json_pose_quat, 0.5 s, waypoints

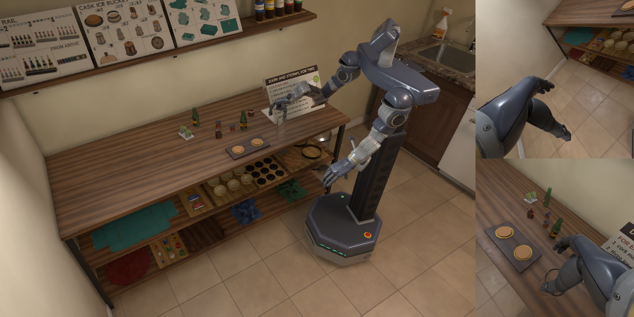R 460 -277 182, 23 16 -96, 61 -79 2, 76, tips 15 1 125, 23 93 126, 6 92 125, -10 40 66, -21 39 59. L 380 312 193, 0 -4 -100, -100 4 -1, 96, tips 15 12 123, 21 -106 124, 4 -106 125, -13 -107 122, -28 -104 102. Base. Camera 1064 1273 1328, -16 -73 -67, -97 25 -3
{"right": {"position": [0.460, -0.277, 0.182], "rotation": [0.037, -0.937, -0.321, -0.136], "gripper": 0.076, "thumb": [0.015, 0.001, 0.125], "index": [0.023, 0.093, 0.126], "middle": [0.006, 0.092, 0.125], "ring": [-0.010, 0.040, 0.066], "little": [-0.021, 0.039, 0.059]}, "left": {"position": [0.380, 0.312, 0.193], "rotation": [0.013, 0.693, -0.721, 0.017], "gripper": 0.096, "thumb": [0.015, 0.012, 0.123], "index": [0.021, -0.106, 0.124], "middle": [0.004, -0.106, 0.125], "ring": [-0.013, -0.107, 0.122], "little": [-0.028, -0.104, 0.102]}, "base": [0.000, 0.000, 0.000]}

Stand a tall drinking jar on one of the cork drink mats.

{"right": {"position": [0.415, -0.288, 0.192], "rotation": [0.052, -0.915, -0.382, -0.119], "little": [-0.021, 0.039, 0.060]}, "left": {"rotation": [0.012, 0.693, -0.721, 0.016]}}
